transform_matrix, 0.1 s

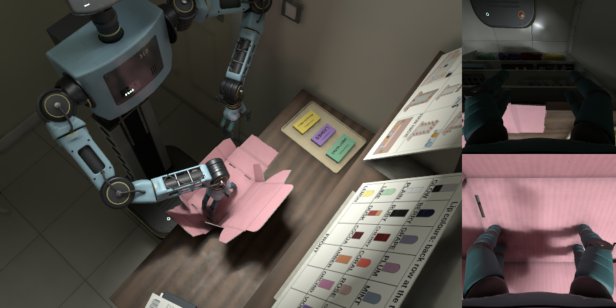R 435 -21 854, 0 0 -100, -1 100 0, 112, tips 19 -66 130, 19 66 130, -19 66 131, -19 -67 131. L 286 252 861, 11 0 -99, -1 100 0, 90, tips 19 53 131, 19 -53 131, -19 -53 131, -19 53 131. Base. Camera 804 -363 2151, -31 34 -89, 76 65 -1
right matrix: -1.000 -0.014 0.003 0.435 -0.014 1.000 -0.001 -0.021 -0.003 -0.001 -1.000 0.854; gripper: 0.112; thumb: 0.019 -0.066 0.130; index: 0.019 0.066 0.130; middle: -0.019 0.066 0.131; ring: -0.019 -0.067 0.131
left matrix: -0.994 -0.009 0.111 0.286 -0.009 1.000 0.000 0.252 -0.111 -0.001 -0.994 0.861; gripper: 0.090; thumb: 0.019 0.053 0.131; index: 0.019 -0.053 0.131; middle: -0.019 -0.053 0.131; ring: -0.019 0.053 0.131
base: 0.000 0.000 0.000

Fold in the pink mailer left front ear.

right matrix: -1.000 -0.015 -0.003 0.435 -0.015 1.000 -0.004 -0.023 0.003 -0.004 -1.000 0.846; gripper: 0.102; thumb: 0.019 -0.063 0.132; index: 0.019 0.062 0.132; middle: -0.019 0.063 0.132; ring: -0.019 -0.062 0.133
left matrix: -0.994 -0.009 0.105 0.287 -0.009 1.000 0.000 0.252 -0.105 -0.001 -0.994 0.860
